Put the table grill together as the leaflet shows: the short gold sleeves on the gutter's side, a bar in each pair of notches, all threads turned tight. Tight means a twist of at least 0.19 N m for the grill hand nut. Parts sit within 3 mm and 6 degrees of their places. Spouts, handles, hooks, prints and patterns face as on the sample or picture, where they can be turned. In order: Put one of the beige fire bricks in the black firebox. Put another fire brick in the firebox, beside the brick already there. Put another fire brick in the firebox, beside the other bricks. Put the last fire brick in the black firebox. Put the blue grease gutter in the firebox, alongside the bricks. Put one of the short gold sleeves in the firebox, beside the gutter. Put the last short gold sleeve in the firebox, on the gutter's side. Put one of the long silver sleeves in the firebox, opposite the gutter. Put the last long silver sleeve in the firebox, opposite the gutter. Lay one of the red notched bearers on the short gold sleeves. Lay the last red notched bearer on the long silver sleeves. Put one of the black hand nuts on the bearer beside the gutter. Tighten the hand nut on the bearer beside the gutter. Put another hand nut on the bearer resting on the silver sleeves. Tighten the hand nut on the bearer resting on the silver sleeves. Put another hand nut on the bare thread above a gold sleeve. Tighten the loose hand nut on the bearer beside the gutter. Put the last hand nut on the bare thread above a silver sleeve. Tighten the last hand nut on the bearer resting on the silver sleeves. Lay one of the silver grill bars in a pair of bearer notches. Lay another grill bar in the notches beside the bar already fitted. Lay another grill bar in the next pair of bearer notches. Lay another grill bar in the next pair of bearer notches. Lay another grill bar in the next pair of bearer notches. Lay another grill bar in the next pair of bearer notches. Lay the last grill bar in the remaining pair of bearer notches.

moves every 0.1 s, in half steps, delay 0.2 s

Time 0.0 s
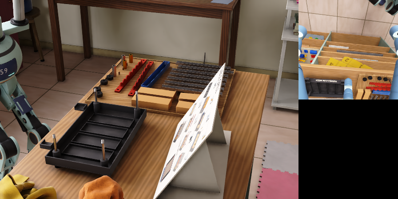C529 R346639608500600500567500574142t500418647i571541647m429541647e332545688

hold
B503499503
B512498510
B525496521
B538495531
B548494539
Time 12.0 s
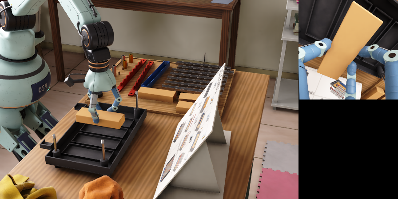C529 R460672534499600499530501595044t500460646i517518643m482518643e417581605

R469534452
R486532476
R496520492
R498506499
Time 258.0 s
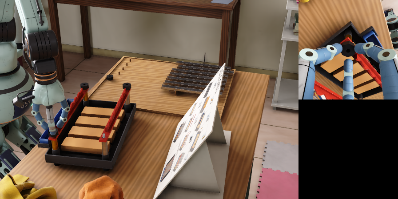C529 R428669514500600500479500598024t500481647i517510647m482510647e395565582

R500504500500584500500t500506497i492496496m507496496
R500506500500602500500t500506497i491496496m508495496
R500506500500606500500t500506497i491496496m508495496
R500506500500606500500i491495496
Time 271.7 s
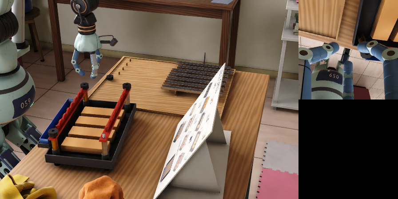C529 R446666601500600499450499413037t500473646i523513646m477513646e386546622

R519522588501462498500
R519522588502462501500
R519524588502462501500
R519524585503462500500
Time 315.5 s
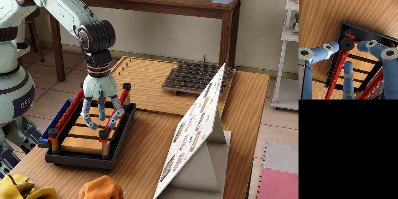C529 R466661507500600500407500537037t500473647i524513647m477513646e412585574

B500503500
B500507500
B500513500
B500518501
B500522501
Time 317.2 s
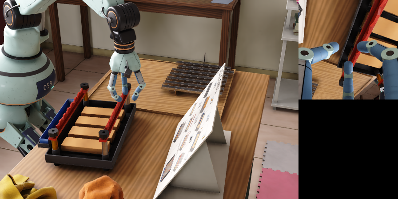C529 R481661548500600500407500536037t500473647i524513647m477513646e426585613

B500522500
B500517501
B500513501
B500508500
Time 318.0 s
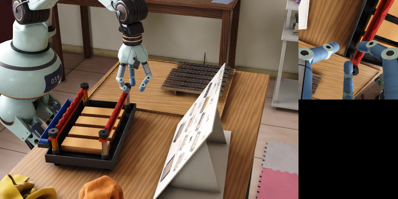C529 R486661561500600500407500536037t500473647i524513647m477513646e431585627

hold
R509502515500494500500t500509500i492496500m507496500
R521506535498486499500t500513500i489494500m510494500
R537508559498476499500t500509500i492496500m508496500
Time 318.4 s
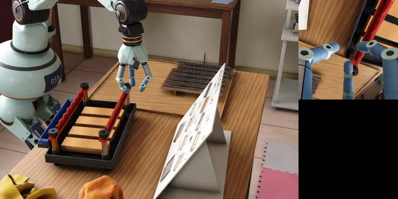C529 R486661561500600500407500536037t500474647i523513647m477513646e431585627

R548510577497470500500t500509496i488494494m511494495
R555512588497466500500t500502500i497499500m503498500
R555514594497462500500t500507497i491495496m508495496
R557514595498462499500t500513494i485491491m515491491
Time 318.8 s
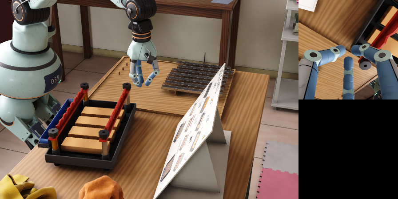C529 R495663575501600498402501518009t500487645i511506644m489507644e434581634

R558514593498462499500t500498501i503501502m498501502
R558514593497462500500
R560514595496462499500
R557514595496462499500
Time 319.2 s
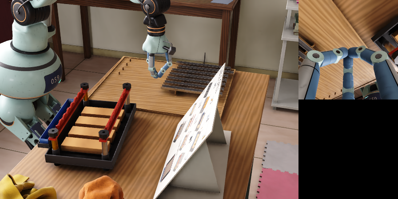C529 R507666595502600496401501489003t500490645i508504645m492504644e438577644

R557512595497462500500i501501500
R557514592497464500500
R558514593497462500500
R558514593497462500500
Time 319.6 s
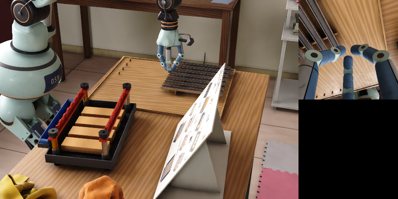C529 R520669616503600494408500461011t500486646i512507647m488507647e443577653

R558514593497462500500
R557514595497462500500
R558514596496462502500
R560514595496462502500
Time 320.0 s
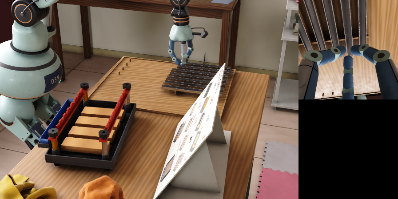C529 R532672636504600492423498437011t500486646i512507647m488507647e450580662

R558516593496464502500
R557516595497464500500
R558516593497462500500
R555516588496464502500
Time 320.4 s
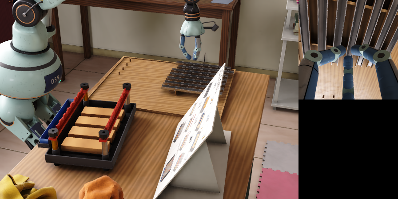C529 R545675657505599490443495418011t500486646i512507647m488507647e458589671

R551520583496466502500
R534528556497478500500
R517532529500488500500
R507520511
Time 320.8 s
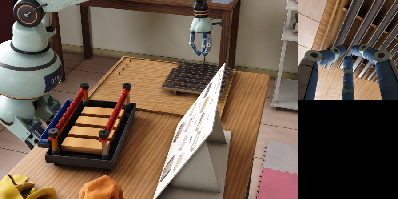C529 R555678673506599489464492407011t500486646i512507647m488507647e465604681

R503508503
hold
hold
hold
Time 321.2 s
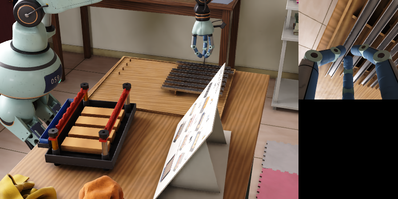C529 R558683678506599489470491405011t500486646i512507647m488507647e467610683

hold
R500516503
R500534503498500499500
R500540503
R499536502
R499532502
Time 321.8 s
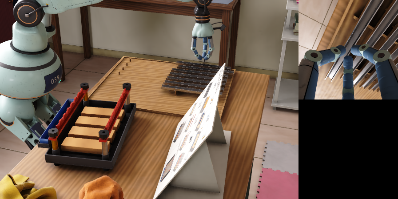C529 R558686678507599489469491405011t500486646i512507647m488507647e468611684

R500526500
R500514500
R500504500
hold
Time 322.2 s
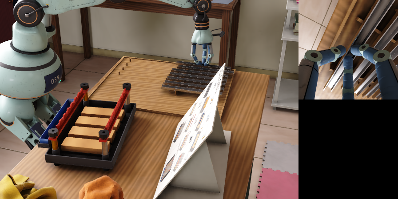C529 R558693678507599488469491405011t500486646i512507647m488507647e468613684

hold
Rt500505500i496498500m503498500
hold
Rt500505500i496498500m504498500
Rt500499500i495497500m504497500
Rt500499500i500499500m504496500
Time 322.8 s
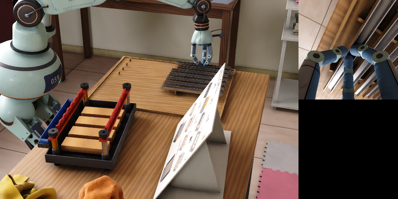C529 R557693678507599488469491405007t500489647i510506647m490506647e468613684

Rm504496500
Rt500505498i494496497m504496497
Rt500513494i484491491m513491491
Rt500519489i477487483m520486483
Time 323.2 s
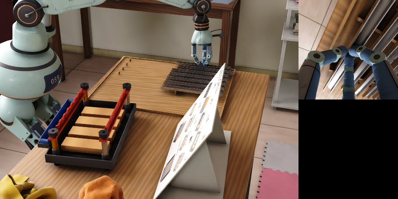C529 R557693678507599488469491405004t500489647i509505647m494506648e468613684

Rt500519488i476486481m521485482
R500494500
R500480500i477486482
R495458493t500518489
R487436481
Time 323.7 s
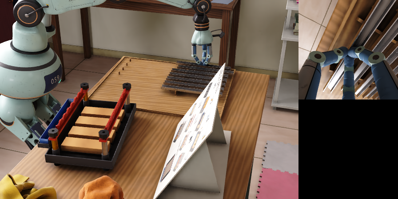C529 R558693678507599488469491405000t500491646i506504646m495504645e468613684

R472434459500498500500
R455450435
R442464419498498499500
R439470417
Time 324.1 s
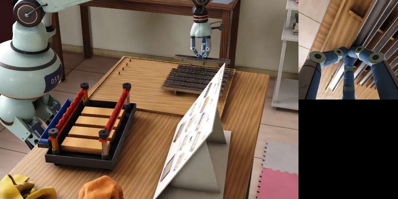C529 R555682674507599488470491405000t500491646i506503646m495504645e465603681

R438472414
R438474414499498502500
R438474414497498500500
R440472415497498500500
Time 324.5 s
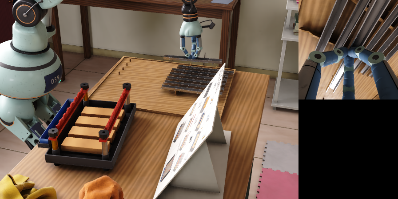C529 R544676658508599488471491405000t500492646i506503646m495504645e455585673

R442472417
R440474415498498499500
R438474414
R439472417
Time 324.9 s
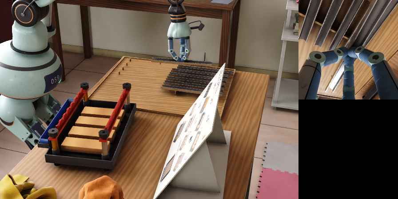C529 R529671637509599487472490404000t500492646i506503646m495504645e446575665

R439474417497498500500
R442474417
R440474415
R440474415497498500500
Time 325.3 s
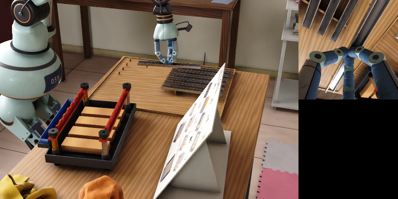C529 R516665618510598486474489404000t500492646i506503646m495504645e437568659

R440472415
R439474417498498499500
R440478415
R437482413
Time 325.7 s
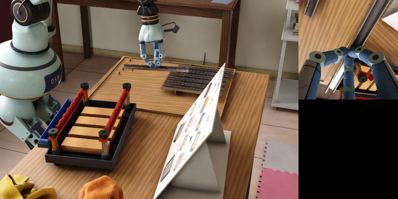C529 R503660600511598485475488404000t500492646i506503646m496504645e430564654

R438490414497498500500
R440494412
R440496412497498500500
R437496413498498499500
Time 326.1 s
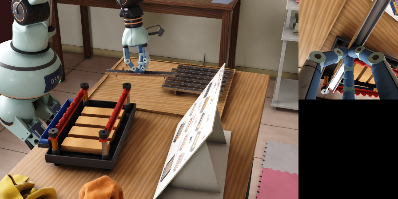C529 R489657581512598485476488404000t500491646i506503646m495504645e424563647

R437498413498498499500
R438498414
R438498414497498500500
R437496413
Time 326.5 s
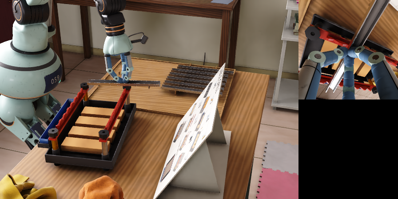C529 R476656562513598484477487403000t500492646i506503646m495504645e421566638

R438496414496498499500
R438498414
R438500414
R440502418498498499500
